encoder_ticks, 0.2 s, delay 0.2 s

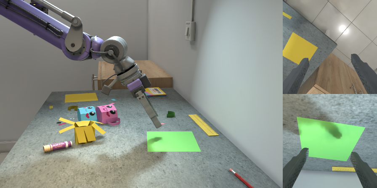R joints 58 42 114 13 56 -11, 354 -793 72, 32 -38 -87, 76 65 -1, 80. L joints -24 24 71 -4 81 24, 487 -43 304, 0 0 -100, 0 100 0, 80. Torso joints 248. Camera -308 -1241 354, 77 58 -25, 60 -80 0
2708,2525,3348,2193,2680,1925,80,1773,2318,2851,2004,2974,2326,80,248

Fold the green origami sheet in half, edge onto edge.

2712,2577,3342,2184,2653,1964,80,1773,2318,2851,2004,2974,2326,80,248
